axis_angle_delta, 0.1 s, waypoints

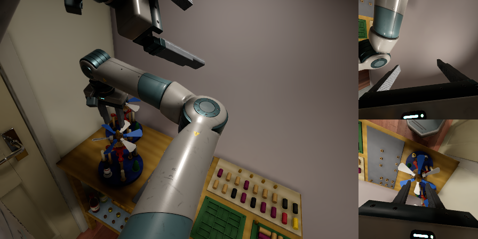R 497 230 1108, 18 8 -98, -41 91 0, 50. L 518 -37 1504, 87 -20 -44, 46 65 61, 128. Base. Camera 163 -259 1610, 66 40 -63, 60 -79 12

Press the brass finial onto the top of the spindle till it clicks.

right position: -2.8 -1.3 1.0; rotation: 0.64 -0.77 0.02 0.2
left position: 0.0 -0.1 0.0; rotation: 0.93 0.19 0.32 0.1
base: 0.0 -0.1 0.0
